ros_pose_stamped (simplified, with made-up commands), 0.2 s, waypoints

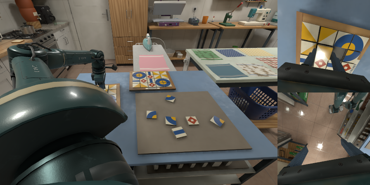R 300 -375 1241, 0 0 -100, 0 100 0, 110. L 255 694 951, -1 -1 -100, -46 -89 1, 48. Base. Head 55 38. Camera 79 71 1407, 45 65 -61, 82 -57 0
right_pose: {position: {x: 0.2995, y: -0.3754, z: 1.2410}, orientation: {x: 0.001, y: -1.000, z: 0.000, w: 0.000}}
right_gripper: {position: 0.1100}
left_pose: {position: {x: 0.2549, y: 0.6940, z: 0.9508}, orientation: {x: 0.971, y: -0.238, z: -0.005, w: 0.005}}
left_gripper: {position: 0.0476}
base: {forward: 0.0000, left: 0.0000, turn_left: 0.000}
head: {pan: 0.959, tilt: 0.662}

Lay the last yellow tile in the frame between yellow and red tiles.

left_pose: {position: {x: 0.2563, y: 0.6942, z: 0.9448}, orientation: {x: 0.971, y: -0.240, z: -0.004, w: 0.004}}
left_gripper: {position: 0.0386}
base: {forward: 0.0000, left: 0.0001, turn_left: 0.000}
head: {pan: 0.958, tilt: 0.662}
